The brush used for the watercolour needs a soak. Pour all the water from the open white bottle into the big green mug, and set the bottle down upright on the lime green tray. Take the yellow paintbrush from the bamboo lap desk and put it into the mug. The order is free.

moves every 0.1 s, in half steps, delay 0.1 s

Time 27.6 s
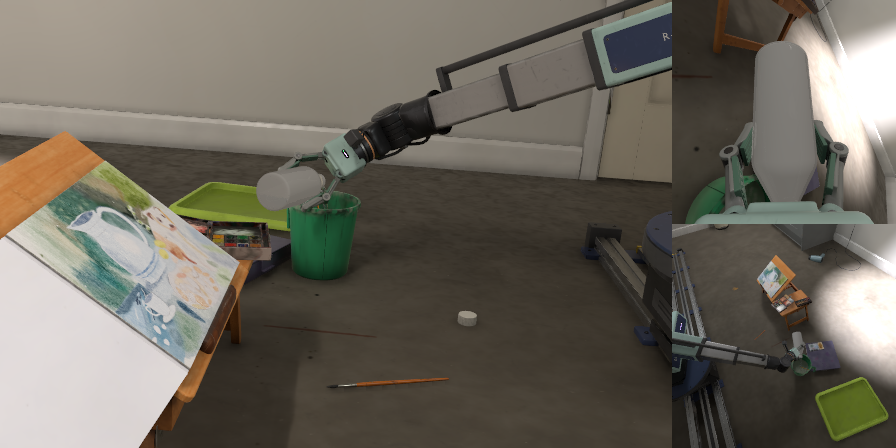C518 R491609634421547461440430538067e554572643

R501488503487500506500
R501490503487500506500
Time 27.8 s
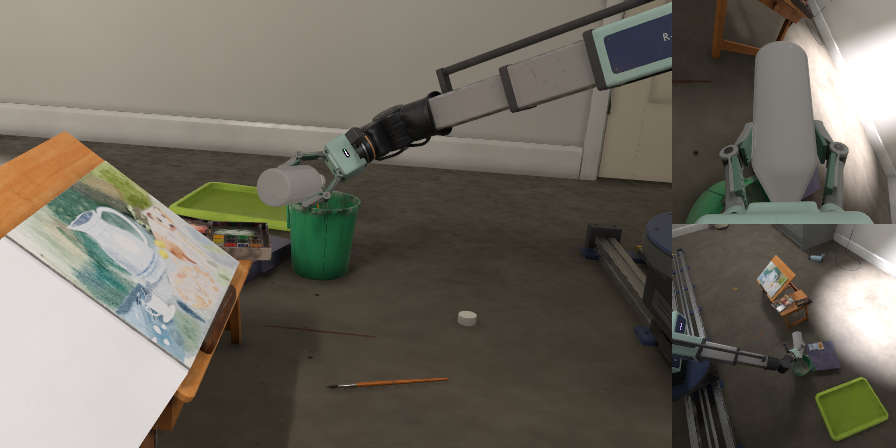C518 R491608635420544459441430540067e555572644

R501490503487500506500
R503490503487500506500
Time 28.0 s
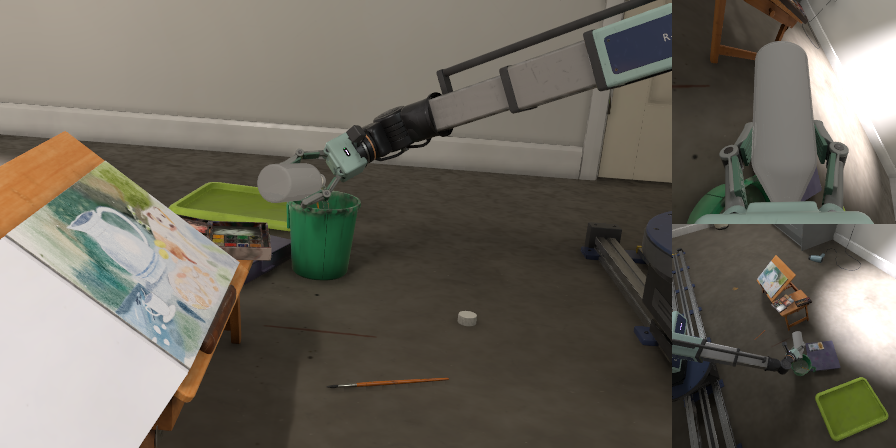C518 R491607635419541457442431543067e555573645

R502488505487500506500
R502488505487500506500
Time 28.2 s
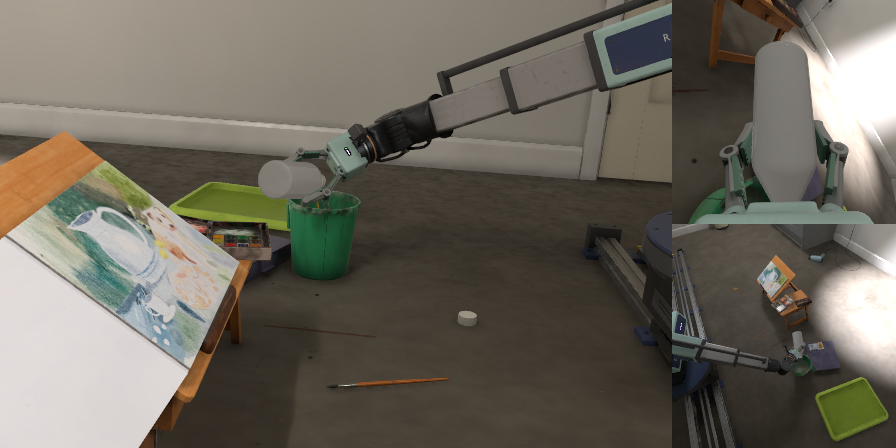C518 R491606635419539456443431545067e555573646

R502490505486500508500
R504490506486500508500
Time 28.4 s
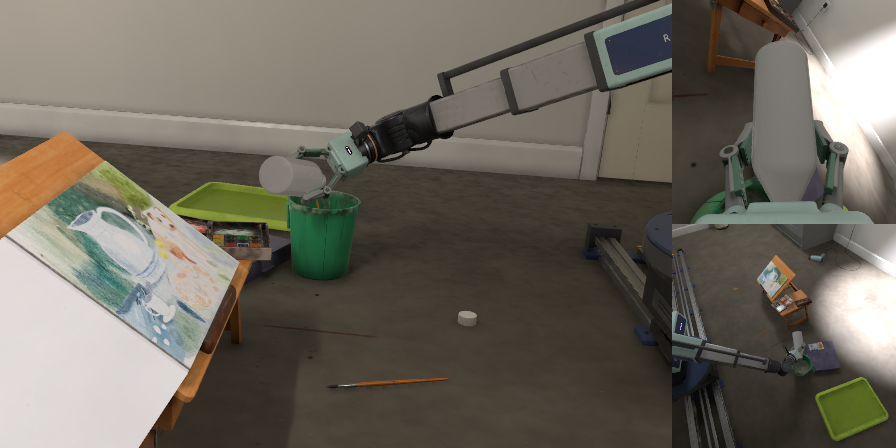C518 R491605636418536455444432547067e556574647

R504490508486500508500
R504488508486500508500
